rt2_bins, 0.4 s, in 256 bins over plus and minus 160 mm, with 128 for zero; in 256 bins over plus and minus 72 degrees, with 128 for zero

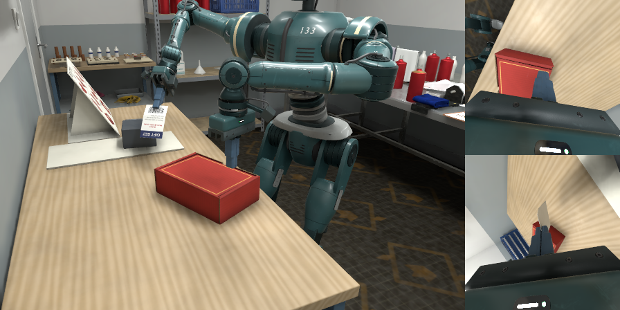R 426 -299 188, 63 37 -68, -59 -34 -74, 0. L 541 139 162, 2 -1 -100, 100 3 1, 0. Base. Camera 1114 659 517, -68 -61 -40, -67 74 1

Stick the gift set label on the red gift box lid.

0 136 149 128 127 129 123 255 128 128 128 128 128 128 255 128 128 128
